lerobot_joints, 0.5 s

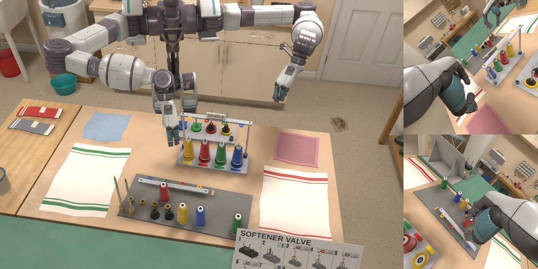R joints 111 39 -101 118 58 -77 85, 651 -44 266, -1 1 -100, 100 -1 -1, 34, tips 21 30 153, 34 86 155, 9 85 154. L joints 99 92 -78 116 105 -63 -17, 524 454 336, 0 0 -100, -77 64 0, 15, tips 24 -33 134, 26 -82 136, 8 -55 93. Torso joints 550. Base. Camera 1786 -71 1372, -71 9 -69, 12 99 1
{"right_j1.pos": 111.0, "right_j2.pos": 39.0, "right_j3.pos": -100.8, "right_j4.pos": 117.7, "right_j5.pos": 58.2, "right_j6.pos": -76.6, "right_j7.pos": 85.5, "right_grip.pos": 29, "right_thumb_x.pos": 20.8, "right_thumb_y.pos": 30.2, "right_thumb_z.pos": 153.3, "right_index_x.pos": 33.8, "right_index_y.pos": 85.5, "right_index_z.pos": 154.6, "right_middle_x.pos": 8.7, "right_middle_y.pos": 84.8, "right_middle_z.pos": 154.0, "left_j1.pos": 98.8, "left_j2.pos": 92.2, "left_j3.pos": -78.2, "left_j4.pos": 116.2, "left_j5.pos": 104.6, "left_j6.pos": -63.0, "left_j7.pos": -17.3, "left_grip.pos": 12, "left_thumb_x.pos": 23.8, "left_thumb_y.pos": -33.5, "left_thumb_z.pos": 133.6, "left_index_x.pos": 25.6, "left_index_y.pos": -82.5, "left_index_z.pos": 135.6, "left_middle_x.pos": 8.5, "left_middle_y.pos": -54.5, "left_middle_z.pos": 92.9, "t1.pos": 550.4, "forward.pos": 0.0, "left.pos": 0.0, "turn_left.pos": 0.0}

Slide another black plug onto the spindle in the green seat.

{"right_j1.pos": 106.8, "right_j2.pos": 31.9, "right_j3.pos": -102.7, "right_j4.pos": 102.5, "right_j5.pos": 55.7, "right_j6.pos": -83.2, "right_j7.pos": 99.0, "right_grip.pos": 29, "right_thumb_x.pos": 21.0, "right_thumb_y.pos": 29.5, "right_thumb_z.pos": 152.5, "right_index_x.pos": 33.8, "right_index_y.pos": 85.4, "right_index_z.pos": 154.6, "right_middle_x.pos": 8.6, "right_middle_y.pos": 84.3, "right_middle_z.pos": 154.0, "left_j1.pos": 98.9, "left_j2.pos": 92.3, "left_j3.pos": -78.0, "left_j4.pos": 116.3, "left_j5.pos": 104.7, "left_j6.pos": -63.1, "left_j7.pos": -17.3, "left_grip.pos": 12, "left_thumb_x.pos": 23.9, "left_thumb_y.pos": -33.0, "left_thumb_z.pos": 133.4, "left_index_x.pos": 25.3, "left_index_y.pos": -82.4, "left_index_z.pos": 135.5, "left_middle_x.pos": 8.4, "left_middle_y.pos": -54.6, "left_middle_z.pos": 93.0, "t1.pos": 549.3, "forward.pos": 0.1, "left.pos": 0.0, "turn_left.pos": 0.0}
